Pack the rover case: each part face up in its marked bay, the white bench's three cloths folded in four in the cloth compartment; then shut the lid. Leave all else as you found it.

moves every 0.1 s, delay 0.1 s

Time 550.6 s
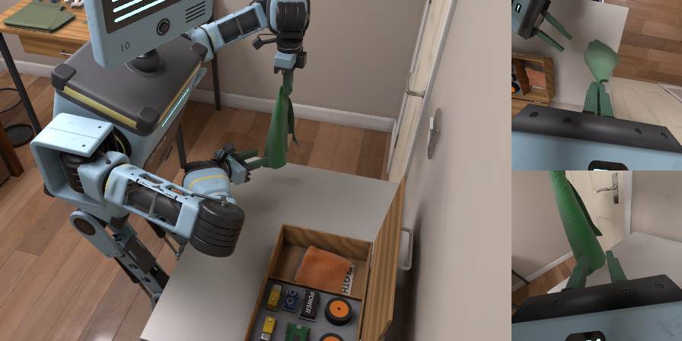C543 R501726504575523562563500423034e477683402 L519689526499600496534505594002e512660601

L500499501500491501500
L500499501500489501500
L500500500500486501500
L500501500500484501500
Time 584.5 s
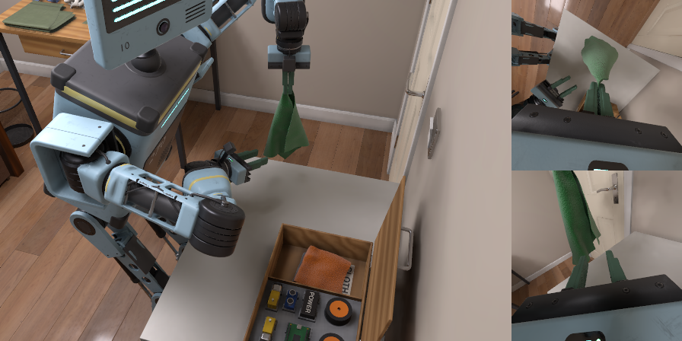C543 R501726504575523562563500423034e477683402 L519688526499600495600501498002e501637604

hold
hold
hold
hold
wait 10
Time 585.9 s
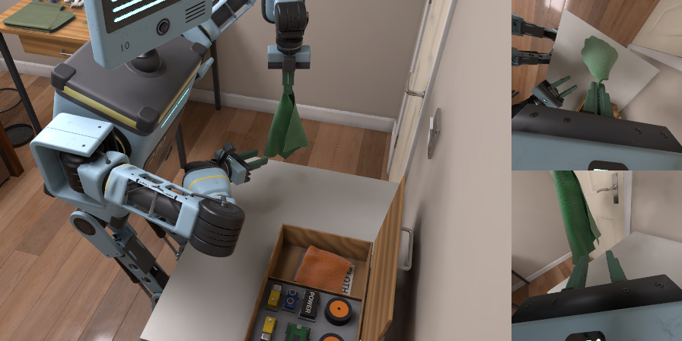C543 R501726504575523562563500423034e477683402 L519688526499600495600501498002e501637604

hold
hold
hold
hold
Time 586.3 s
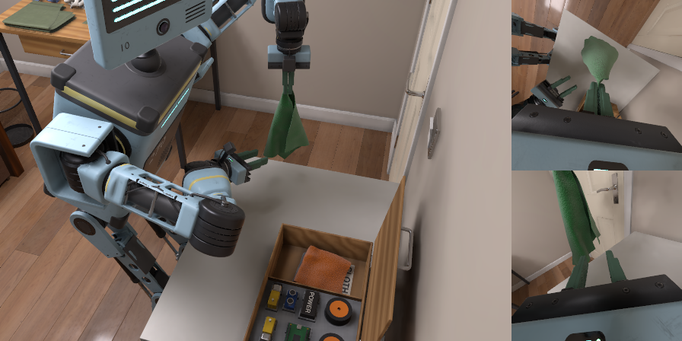C543 R501726504575523562563500423034e477683402 L519688526499600495600501498002e501637604

hold
hold
hold
hold
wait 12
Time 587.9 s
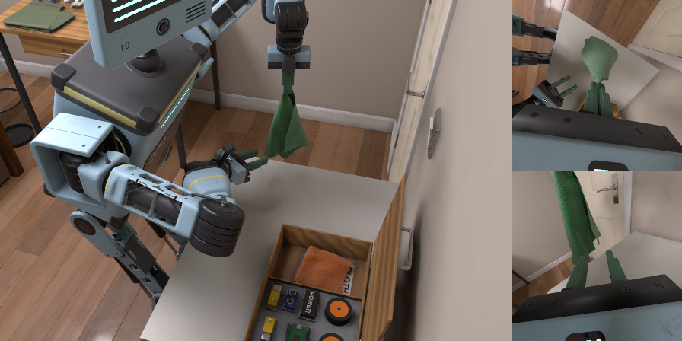C543 R501726504575523562563500423034e477683402 L519688526499600495600501498002e501637604

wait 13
R502500501
R504501503
R506502505
R508503507
R510504509
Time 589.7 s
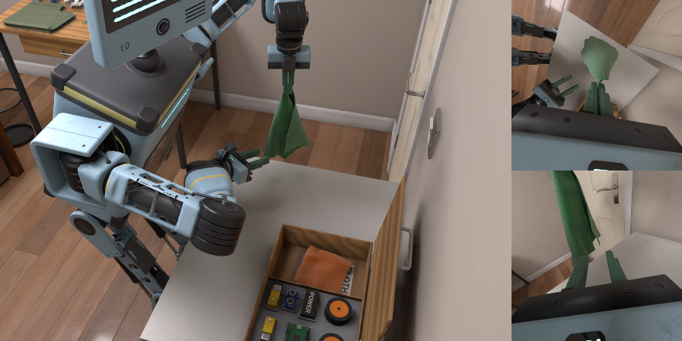C543 R503727505575523562563500423034e478683403 L519688526499600495600501498002e501637604

R511504509
R511504509
R510504509
R510504509
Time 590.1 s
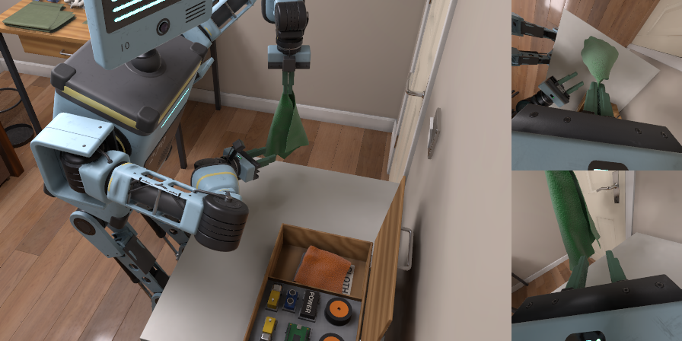C543 R508728510575523562563500423034e480684407 L519688526499600495600501498002e501637604

R511503509
R511503509
R510504508500500500496
R510504507
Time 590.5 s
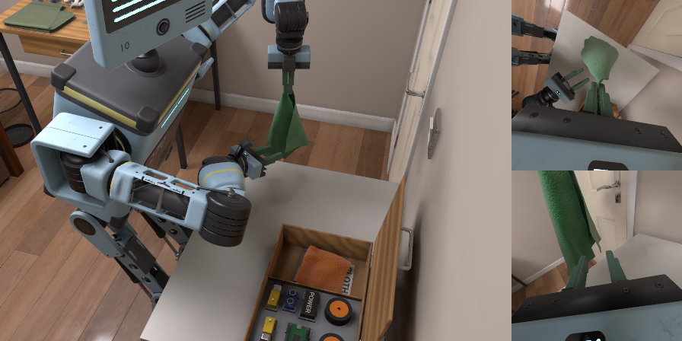C543 R512730514575522562563500423034e481685411 L519688526499600495600501498002e501637604

R508503507
R507502507
R507502506
R507502506
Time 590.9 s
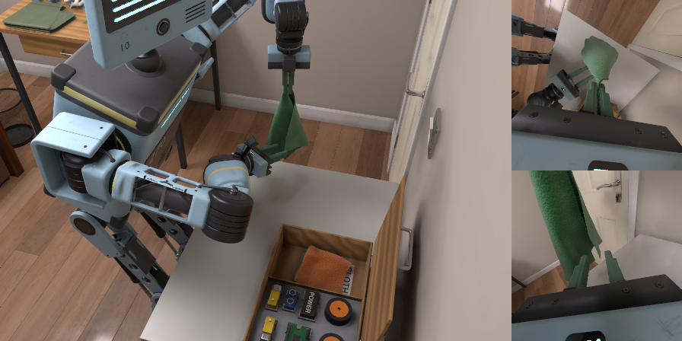C543 R516731517575522562563500423030e482686413 L519688526499600495600501498002e501637604

R507502505
R507502505e502499507
R506502505e503498507
R504501504
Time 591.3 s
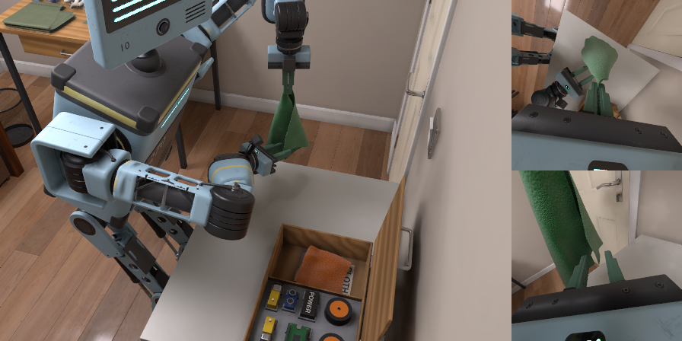C543 R519732519575522562563500423030e483686416 L519688526499600495600501498002e501638604

R503501502
hold
hold
hold
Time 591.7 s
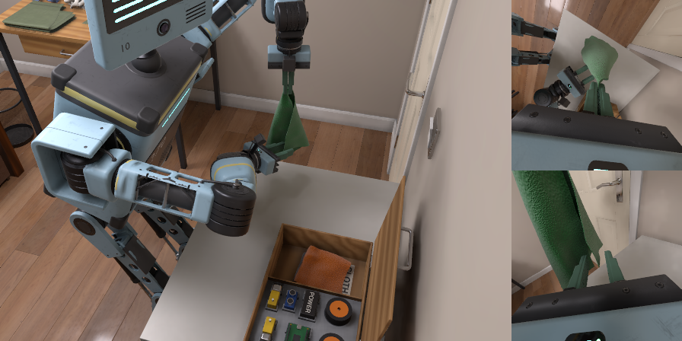C543 R520732520575522562563500423030e483686417 L519688526499600495600501498002e501638604

L500500500
hold
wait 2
R502501501500500500494
R503502501500500500470
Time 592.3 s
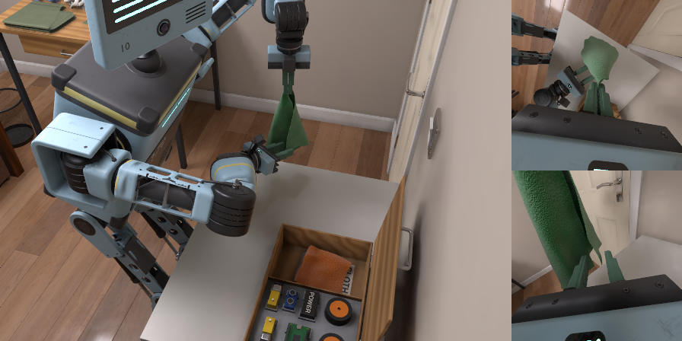C543 R521733520575523562563500423030e483686417 L519688526499600495600501498002e501638604

R502501501
hold
hold
hold
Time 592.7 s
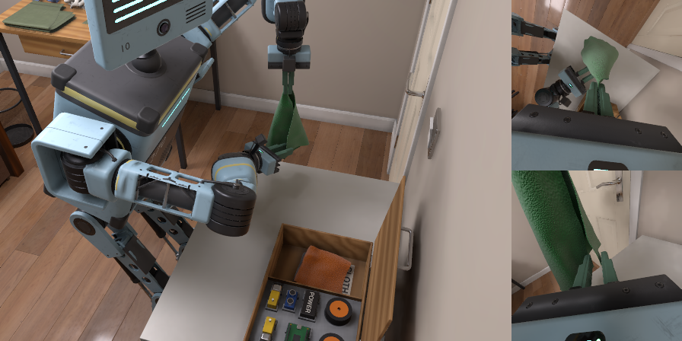C543 R521733520575523562563500423003e483686417 L519688526499600495600501498002e501638604

hold
hold
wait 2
R500500499 L500500501500502500500
R499499498499499501500 L500501501500505500500
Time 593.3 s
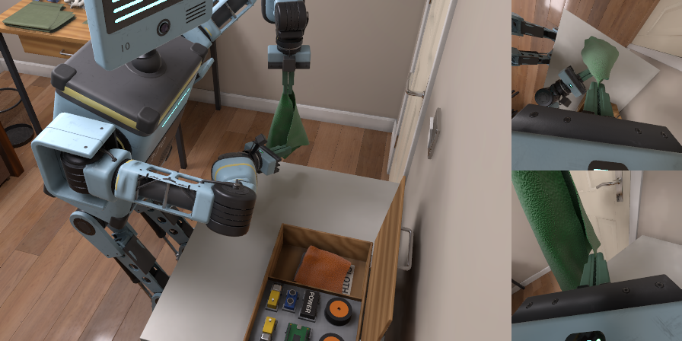C543 R521733520575523562563500423002e483686417 L519688527499600495600501496002e501638604

R498498497498497501500 L501502502500509500500
R497498497498496502500 L501503503500513500500
R496498497498495502500e499485495 L501503504500514499500
R497497496497495502500e500480496 L501503504500515499500
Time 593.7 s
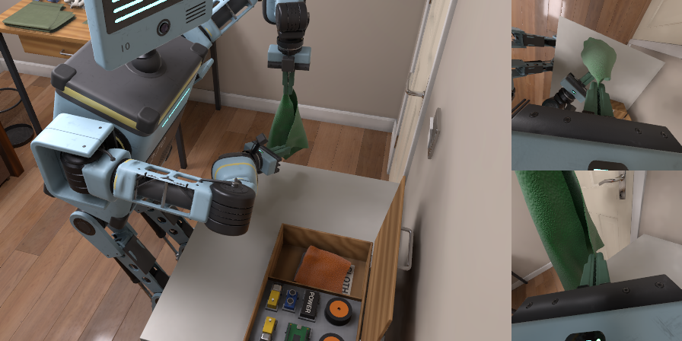C543 R520732519571526565568500426002e483682415 L519690528498600495598500479002e502640605

R497497495497495502500e500476498 L501503504500516499500
R496498495497495503500e500476499 L500504504500516499500
R497497495497495503500e499478498 L500503504500516499500
R497498495498495503500e498483496 L501504505500515500500
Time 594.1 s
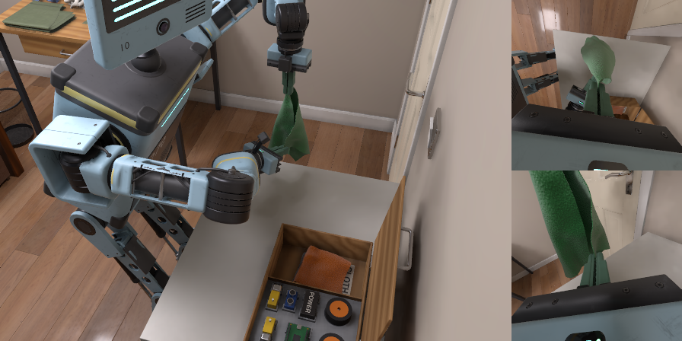C543 R518731516565532569573499432002e483672414 L520691530499600495590499456002e502642607

R497497495498495502500e497484496 L501503504500515499500
R496498496497495502500 L501503504500516499500
R496497496497495502500 L501504504500516499500
R496498495497495503500 L501504504500516500500
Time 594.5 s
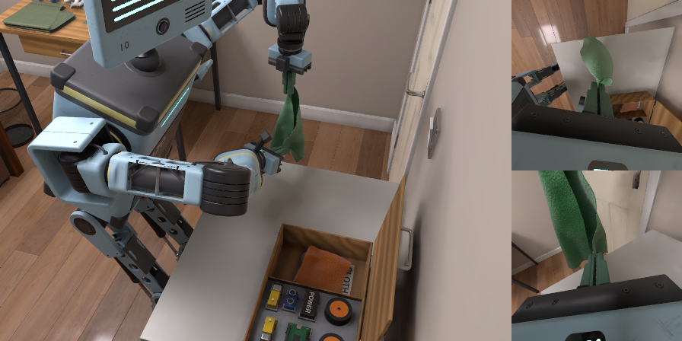C543 R517730514559537572578499437002e482665412 L520693531498600495576498436002e502644609

R497497495497495503500 L501503504500516499500
R497497496497495502500e497485498 L501503504499515499500
R496498497496494502500e497481502 L500503504499515499500e498503503
R496497497495494503500e496477504 L500504504500516499500
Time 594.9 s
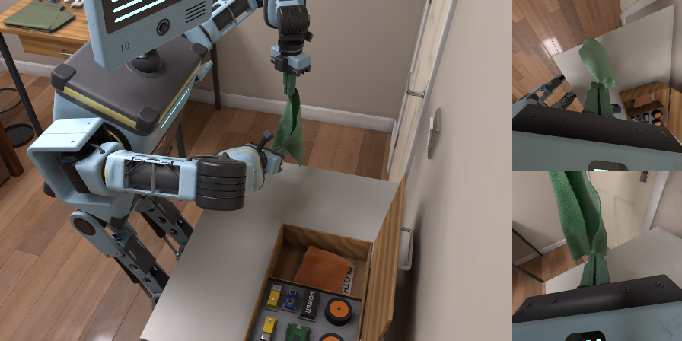C543 R515729512551543575583499444002e480659411 L520694533498600495559497419002e502647610

R497496497495495503500e496476506 L500503503499516499500
R497498497494495503500e497478508 L500505502499515500500
R497498497494495503500 L500504503499515499500
R498496496494495503500e494477506 L500503503499516499500
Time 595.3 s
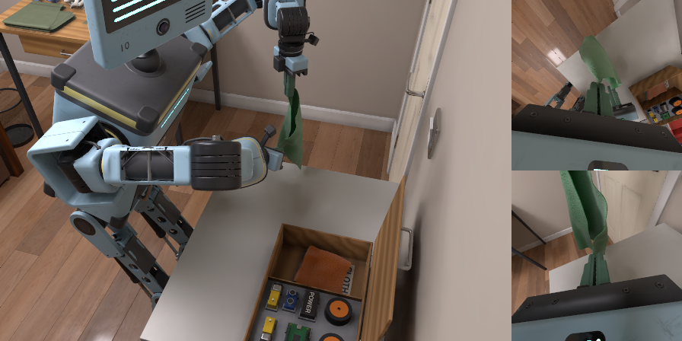C543 R514727511543551574587499450002e478649413 L520696534498600494538495408002e501649612

R497497496494495503500e495480509 L500504503500516499500
R496497497494495503500e495482509 L500504503500515499500
R497496497494495503500e494482506 L501503503499515499500
R497499496494495504500e495486506 L500505503499516499500
